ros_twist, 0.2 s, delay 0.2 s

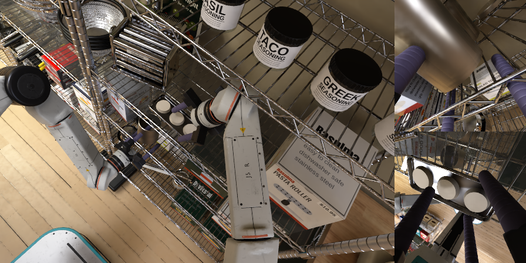R 683 -76 297, 0 45 -89, 87 -44 -22, 82. L 690 77 8, 100 0 0, 0 -86 -50, 100. Camera 338 -263 937, 47 19 -86, 63 -76 17

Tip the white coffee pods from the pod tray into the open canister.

right_twist: {linear: {x: -0.156, y: 0.128, z: 0.001}, angular: {x: 0.00, y: 0.00, z: 0.00}}
right_gripper: {position: 0.067}
left_twist: {linear: {x: -0.161, y: -0.005, z: 0.010}, angular: {x: -0.02, y: -0.20, z: 0.00}}
left_gripper: {position: 0.083}
